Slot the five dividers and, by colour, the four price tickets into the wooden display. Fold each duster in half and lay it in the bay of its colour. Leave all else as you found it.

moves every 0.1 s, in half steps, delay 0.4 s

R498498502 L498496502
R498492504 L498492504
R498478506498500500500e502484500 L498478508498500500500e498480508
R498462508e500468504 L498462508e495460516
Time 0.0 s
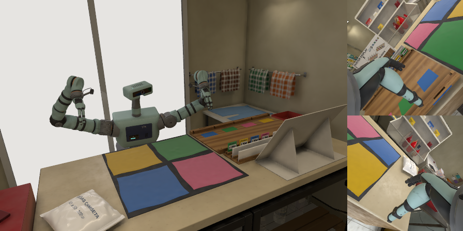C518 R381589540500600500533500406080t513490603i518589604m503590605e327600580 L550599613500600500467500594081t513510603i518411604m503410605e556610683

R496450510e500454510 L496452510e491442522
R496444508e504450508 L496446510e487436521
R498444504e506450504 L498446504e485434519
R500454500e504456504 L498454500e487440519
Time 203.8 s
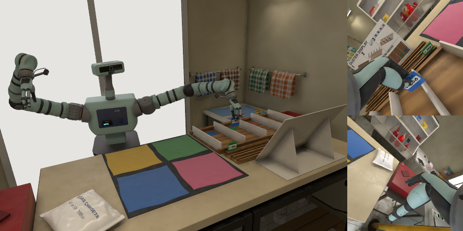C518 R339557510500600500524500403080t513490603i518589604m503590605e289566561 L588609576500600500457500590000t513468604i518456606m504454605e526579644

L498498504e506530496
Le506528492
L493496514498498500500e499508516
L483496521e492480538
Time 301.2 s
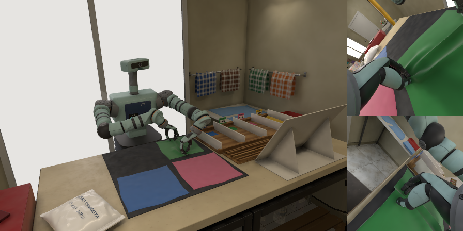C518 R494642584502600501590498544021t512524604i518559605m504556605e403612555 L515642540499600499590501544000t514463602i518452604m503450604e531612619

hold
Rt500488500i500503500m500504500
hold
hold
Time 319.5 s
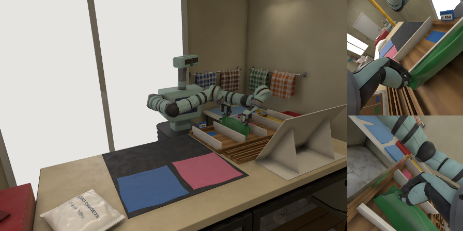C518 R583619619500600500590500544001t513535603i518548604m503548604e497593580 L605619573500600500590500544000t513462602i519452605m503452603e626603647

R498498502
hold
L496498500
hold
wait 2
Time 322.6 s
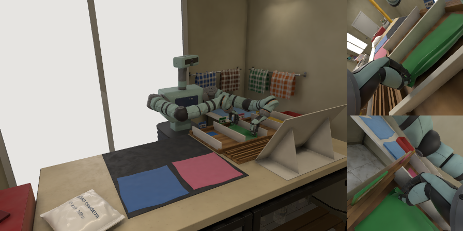C518 R598636626500600500590499544001t513535603i518548604m503548604e510603588 L620636580500600501590500544000t513462602i519452605m503452603e631613656

Rt499490502i500506501m500506501 Lt499513502i499494500m500494502
R496494502t499489502i500507501m500506501 Lt500514502i499493500m500494501
R496490502 L496490502i500494501
R496482502t500496500 L496482502t500504501
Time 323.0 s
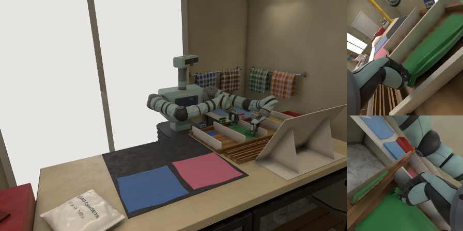C518 R598636626501600500590499544001t513534603i518548604m503548604e510602588 L620636580500600501590500544000t513462602i519452605m503452604e631613656

R496474502t500499500 L496474502t500501500
R494466500 L496464500
R492454498 L492452500
R488444495 L486444497
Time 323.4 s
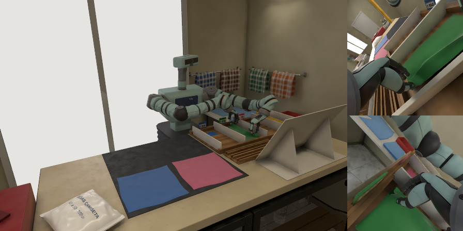C518 R597635626501600500590499544018t512524605i518555605m503554605e509602588 L619635580500600501590500544018t513476604i518446605m503445605e631613656

R482442495 L482442495
R480444495 L482444495
R486464495 L486464497
hold
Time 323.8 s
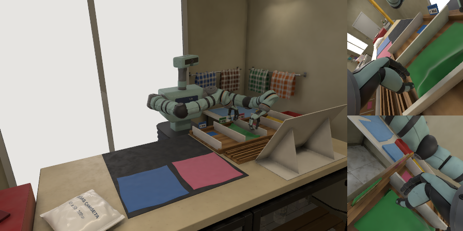C518 R597627625501600500590499544019t512524605i518555605m503555605e509597588 L618626580500600501590500544018t513476604i518445605m503445605e631608654

hold
hold
hold
hold
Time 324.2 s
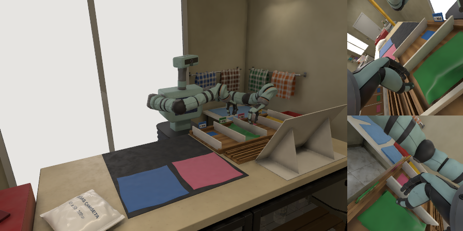C518 R594618624501600500590499544018t512524605i518555605m503555605e507591586 L616618578500600501590500544018t513476604i518445605m503445605e630602652

R496496502 B501493500
B501481500
R490496498500500500500 B502469501
B503458501
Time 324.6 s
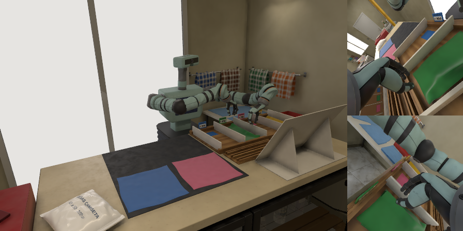C518 R594618624500600500590499544018t512524605i518555605m503555605e507591586 L616618578500600501590500544018t513476604i518445605m503445605e630602652

B504448501
B505442500
B505439500
B504439501
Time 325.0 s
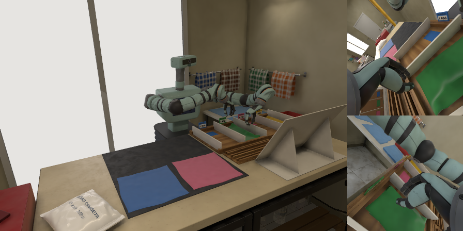C518 R586618620500600500590500544018t512524605i518555605m503555605e500591582 L608618574499600500590500544018t513476604i518445605m503445605e623602648

L504496506498500500500 B504442501
L500496506 B504448501
B503456501
B502467500
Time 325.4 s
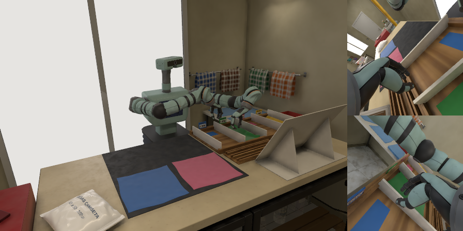C518 R563618606500600500590500544018t512524605i518555605m503555605e479591570 L584618560500600501590500544018t513476604i518445605m503445605e601602636

B502480500
hold
hold
hold
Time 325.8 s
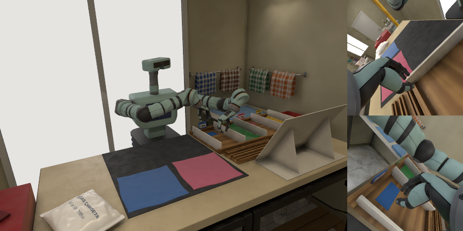C518 R543618595501600500590499544018t512524605i518555605m503555605e460591559 L565618550500600500590500544018t513476604i518445605m503445605e582602625

hold
hold
hold
hold
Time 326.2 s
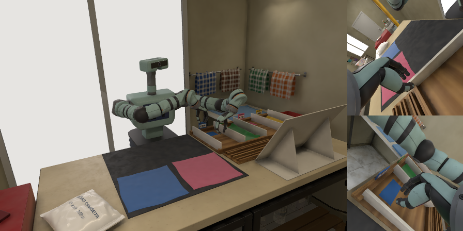C518 R542618594500600500590500544018t512524605i518555605m503555605e456591556 L564618549500600500590500544018t513476604i518445605m503445605e577602623

hold
hold
hold
R485496487500506500500t500499500i500501500m500501500 L496496498500494500500t500501500
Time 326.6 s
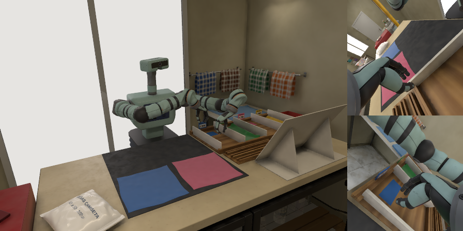C518 R541618594500600500590500544018t512524605i518555605m503555605e455591556 L563618548500600500590500544018t513476604i518445605m503445605e577602622

R471496473500512500500t500498500i500502500m500502500 L492496494500488500500i500499500m500499500
R468498464500514500500m500502500 L492496492500488500500
R470498465500516500500t500498500i500502500m500502500 L494496492500486500500t500502500i500498500m500498500
R470498463500518500500t500498500i500502500m500502500 L496496492500484500500
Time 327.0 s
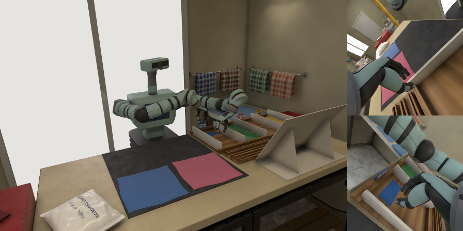C518 R542618594500600500590500544019t512524605i518555605m503555605e456591556 L564618549500600500589500545018t513476604i518445605m503445605e577602623

R468496460500518500500 L496498490500484500500t500502500i500498500m500498500
R464496456500518500500t501497500i500503500m500503500 L495498488500482500500
R462496452500520500500i500502500m500502500 L493496488498480498500t500502500i500498500m500498500
R460496448500524500500t500496500i500504500m500504500 L493496486498478498500
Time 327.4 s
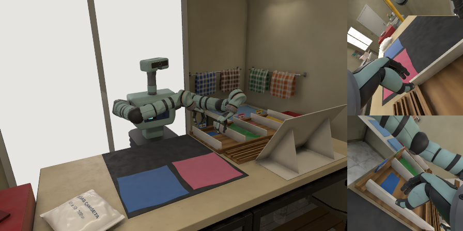C518 R535618586500600500594500533023t512522605i518557605m503557605e448590552 L563618546500600500584500554021t513478604i518444605m503444605e577602623

R461498444500526502500t500498500i500501500m500502500 L495496484500478500500t500503500i500498500m500498500
R461498438500528502500t500496500i500503500m500504500 L495496482500476500500t500502500
R461496434500530500500t500498500i500501500m500502500 L493498480500472500500t500503500i500498500m500498500
R461496432498530500500t500497500i500503500m500503500 L491498478500470500500t500502500i500498500
